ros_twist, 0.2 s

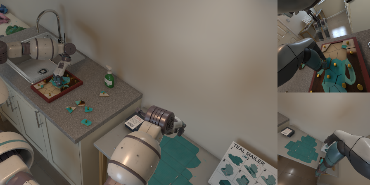R 606 -571 1354, 0 0 -100, 100 0 0, 119, tips 21 -14 152, 30 130 154, 6 130 155. L 675 410 970, -7 -1 -100, 84 54 -6, 0, tips 22 -44 153, 24 -72 156, 9 -54 86. Base. Camera -73 -968 2286, 57 49 -66, 71 -70 10

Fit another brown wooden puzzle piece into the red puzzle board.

right_twist: {linear: {x: 0.000, y: 0.000, z: 0.000}, angular: {x: 0.00, y: 0.00, z: 0.00}}
right_gripper: {position: 0.119}
right_thumb: {thumb_x: 0.000, thumb_y: 0.000, thumb_z: 0.000}
right_index: {index_x: 0.000, index_y: 0.000, index_z: 0.000}
right_middle: {middle_x: 0.000, middle_y: 0.000, middle_z: 0.000}
left_twist: {linear: {x: 0.001, y: -0.001, z: -0.019}, angular: {x: 0.00, y: 0.00, z: 0.00}}
left_gripper: {position: 0.000}
left_thumb: {thumb_x: 0.000, thumb_y: 0.000, thumb_z: 0.000}
left_index: {index_x: 0.000, index_y: 0.000, index_z: 0.000}
left_middle: {middle_x: 0.000, middle_y: 0.000, middle_z: 0.000}
cmd_vel: {linear: {x: 0.000, y: 0.000}, angular: {z: 0.00}}
